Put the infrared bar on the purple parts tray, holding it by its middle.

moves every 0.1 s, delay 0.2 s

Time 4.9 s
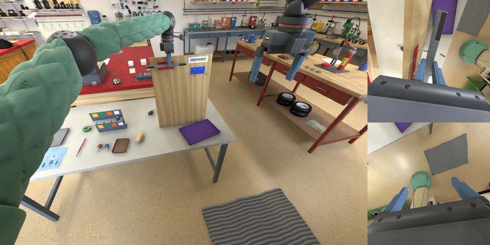C540 R565549357500600500599500511110e652465268 L475576468499600500523501403017e417528353

L514502451499497499500e478498495
L523504454499495499500e490502498
L537506471499494500500e516506505
R501499500 L548509488499494500500e539509511
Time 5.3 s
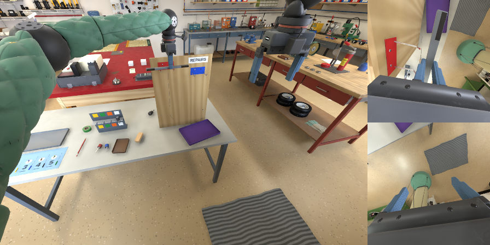C540 R565549357500600500599500511110e652465268 L479575451500600501525501403017e401524349

L553510502499494500500e554512514
R500499499 L550509508500493500500e558512513
L543508508501493499500e554513511
L535506506501493499500e549514508
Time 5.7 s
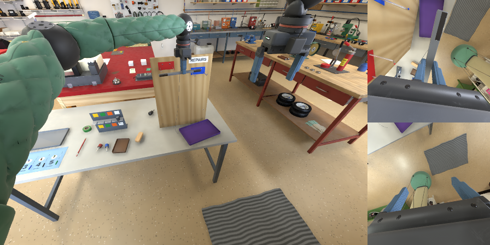C540 R566549357500600500599500511110e653465269 L499578445500600500533500406017e412524352

L526504504501493499500e544512506
R496497497 L519502502501494500500
L510500501
L503499500500499500500
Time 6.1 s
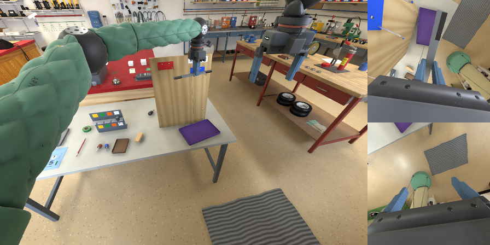C540 R565549357500600500599500511110e651464268 L515582448500600500543500410017e427527354

hold
L499499498
hold
L499498498
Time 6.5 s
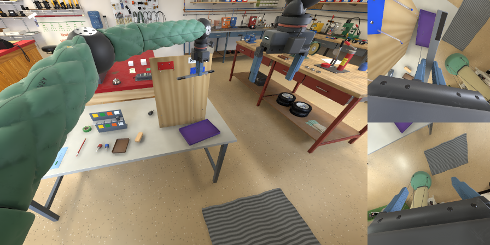C540 R565549357500600500599500510110e651464268 L518583449500600500546500411017e431527354

R499498498 L498497497
L498496496
hold
hold
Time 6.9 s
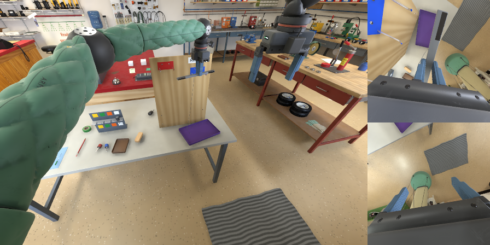C540 R565549357500600500599500511110e651464268 L518583449500600500546500411017e431527354

hold
hold
L498498498
L498498498
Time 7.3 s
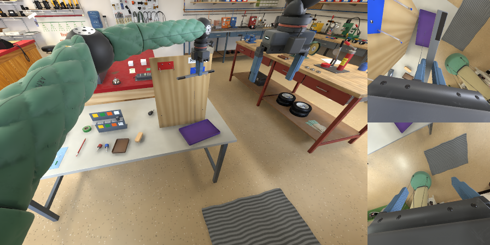C540 R565549357500600500599500511110e652465268 L518582449500600500546500411017e431527354

hold
hold
hold
hold
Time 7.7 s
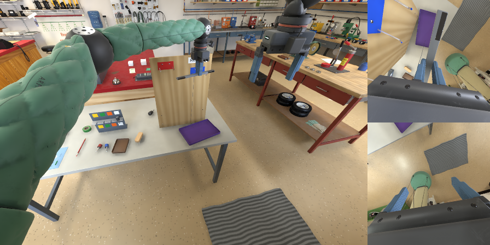C540 R565549357500600500599500511110e652465268 L518582449500600500546500411017e430527354

hold
hold
hold
hold
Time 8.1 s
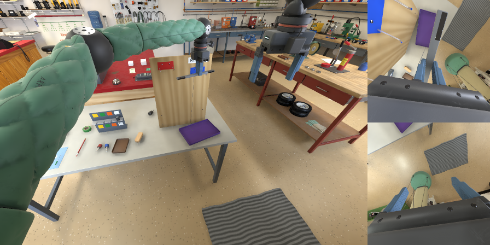C540 R565549357500600500599500511110e652465268 L518582449500600500546500411017e430527354

hold
hold
hold
hold
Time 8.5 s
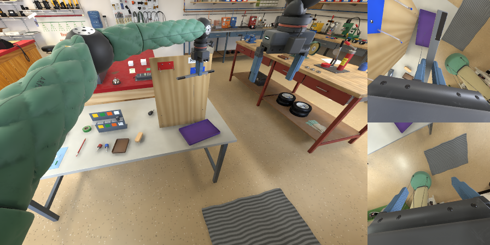C540 R565549357500600500599500511110e652465268 L518582449500600500546500411017e430527354

hold
hold
hold
hold
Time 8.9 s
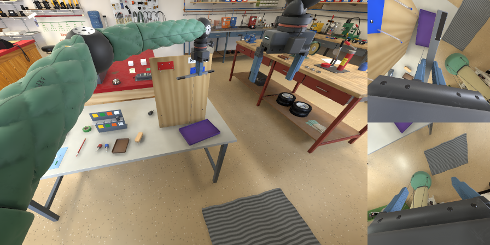C540 R565549357500600500599500511110e652465268 L518582449500600500546500411017e430527354

hold
R498499498 L499499498
R498503498e497504510 L499502498e514512502
R499509498e497511509 L499508498e514518502
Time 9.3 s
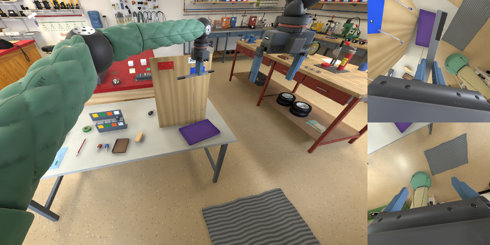C540 R565549357500600500599500511110e652465268 L518582449500600500546500411017e430527354

R499515499e498519509 L498516499e514525502
R499520499e498523510 L499521499e514529502
R499525499e499524511 L499525498e513532502
R499523498e498523510 L499523498e512530502
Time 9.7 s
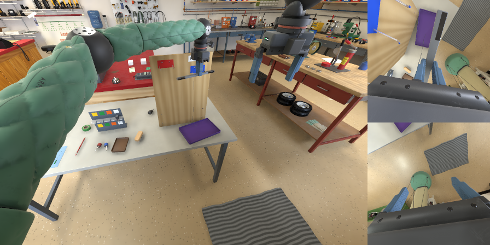C540 R565550357500600500599500511110e652465269 L518583449500600500546500411017e431527355

R499520498e498522509 L498520498e512529502
R498518498e498522509 L498518498e513528502
R498519498e498523509 L499519498e514529502
R499519498e498523509 L499518498e514528502
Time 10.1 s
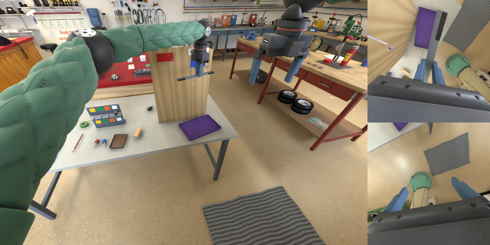C540 R565551357500600500599500511110e652465269 L518584449500600500546500411017e430528354

R499519499e498522509 L499519498e513528502
R499519499e498522509 L499519499e513528502
R499519499e498522509 L499519499e513528502
R499517498e498521508 L499517498e513527502
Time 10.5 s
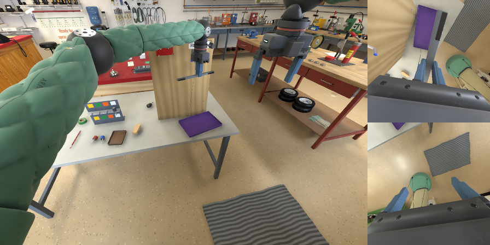C540 R565551357500600500599500511110e652465269 L518584449500600500546500411017e430528355

R499517498e498521508 L499516498e513526501
R499513498e498520507 L499513498e513524501
R499506498e498515507 L499507498e513519501
hold
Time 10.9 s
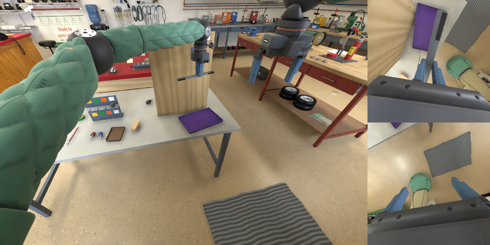C540 R565551357500600500599500511110e652465269 L518584449500600500546500411017e431528355

hold
hold
R498500499
hold
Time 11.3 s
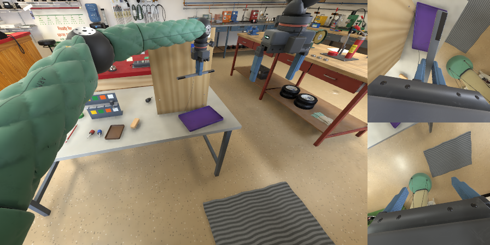C540 R565549357500600500599500511110e652465269 L518582449500600500546500411017e431527355

R499499499
L499509499
L499522499
L499535499
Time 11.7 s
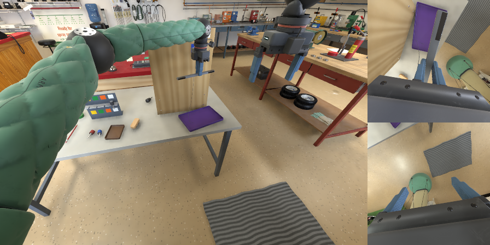C540 R565549357500600500599500511110e652465269 L518583449500600500546500411017e431528355

L499544499e511528505
L499548500e512529504
L499549500e512534504
L498548502e515535504
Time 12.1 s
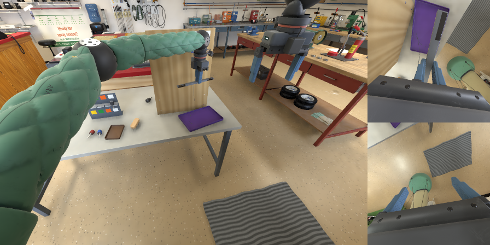C540 R565549357500600500599500511110e652465269 L518597450500600500546500411017e430535356

L497549503e516535503
L496547505e518536502
L495548508e523536501
L493548511e525537499
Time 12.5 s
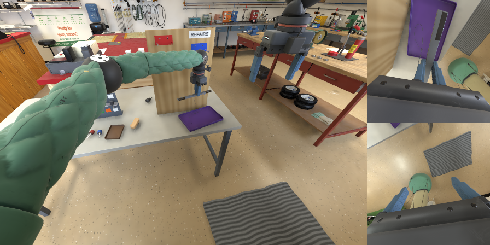C540 R565549357500600500599500511110e652465269 L518619451500600500546500411017e432546357

L493547511e529539499
L495547511e534540497
L499545509e541540496
L513539502
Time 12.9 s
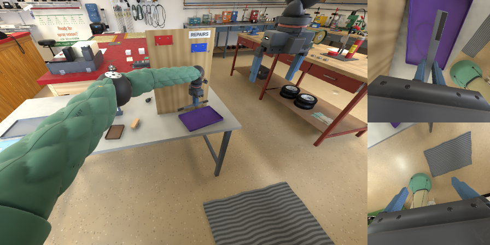C540 R565549357500600500599500511110e652465269 L515641456500600499546499411017e437560357

L528530495
L537520490
L536510488
L528505488
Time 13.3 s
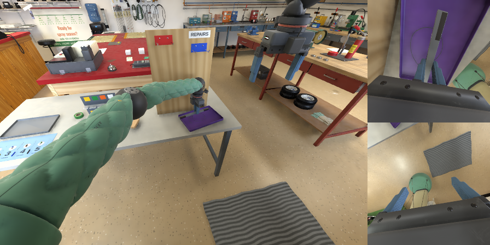C540 R565549357500600500599500511110e652465269 L521659458500600499546499411017e451572355

L520503490
L511501494
hold
hold
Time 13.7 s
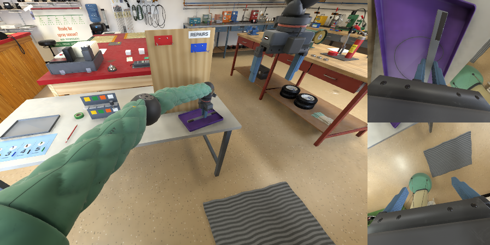C540 R564549357500600500599500511110e651464269 L534663454500600500546500411017e461576353

hold
L500504495
L501510493
L501512493
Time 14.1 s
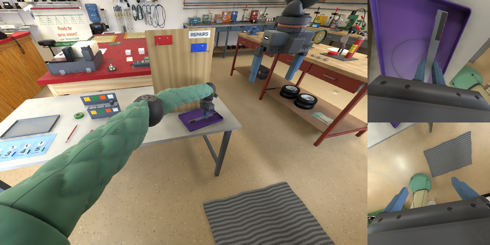C540 R565549357500600500599500511110e651464269 L535663454500600500546500411017e463577353

L500511495
L499508496
L498504496
L498500496
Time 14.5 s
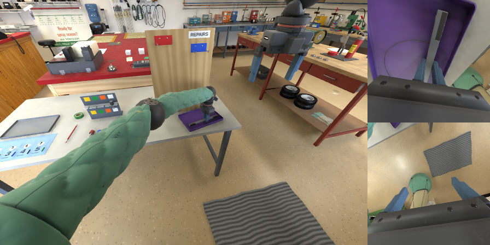C540 R564549357500600500599500511110e651464269 L536670453500600500546500411017e464580352

hold
hold
L499499497
L499499497500500500521
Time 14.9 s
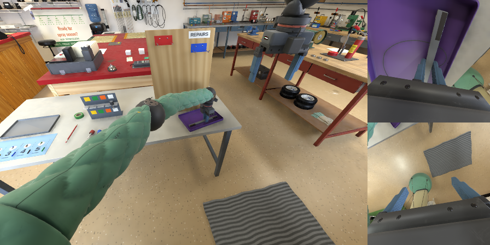C540 R564549357500600500599500511110e651464269 L536670452500600500546500411017e464581352

Le524506493
hold
hold
L498497497
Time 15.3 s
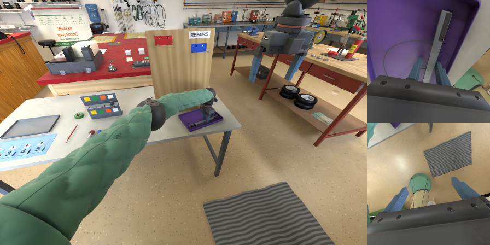C540 R565550357500600500599500511110e651465269 L536671452500600500546500411038e465581352

L498488497
L498479497
L499467497
L500457495e502481504
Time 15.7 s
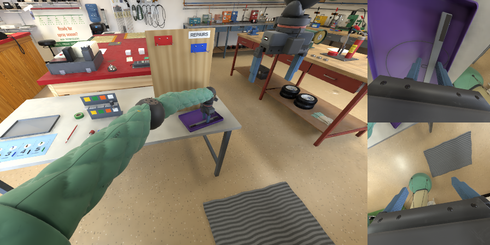C540 R564550357500600500599500511110e651464269 L536668452500600500546500411038e464580352

L501452491e496474504
L502452487
L501458487
L501468488499501500500
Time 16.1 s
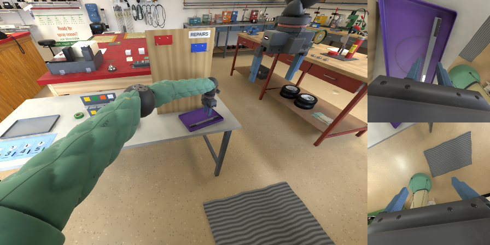C540 R565549357500600500599500511110e651465269 L537651450500600500546500411038e456568355

L501483493
L500493497
hold
hold
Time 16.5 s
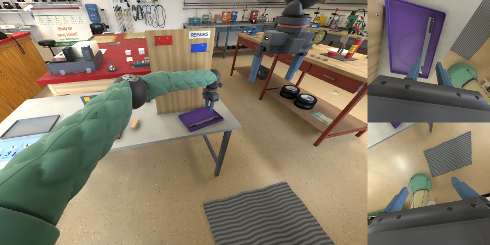C540 R565549357500600500599500511110e651465269 L538640447500600500545500411038e450560357

hold
hold
hold
hold
hold
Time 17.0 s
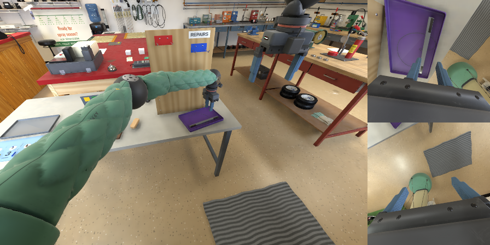C540 R565549357500600500599500511110e651464269 L538640446500600500545500411038e450560357

hold
hold
hold
hold
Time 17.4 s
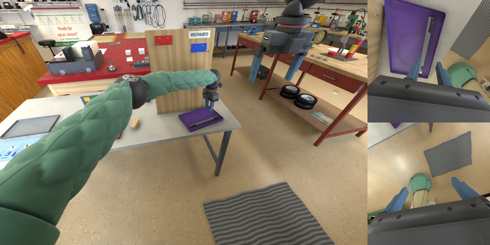C540 R565549357500600500599500511110e651464269 L538640447500600500545500411038e450560357

hold
hold
hold
hold
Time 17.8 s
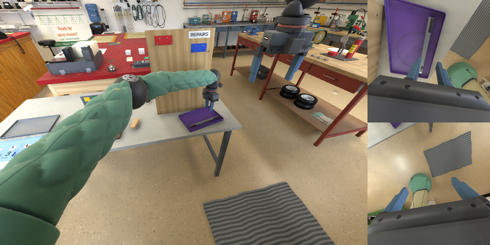C540 R565549357500600500599500511110e651464269 L538640446500600499545500411038e450560357

done
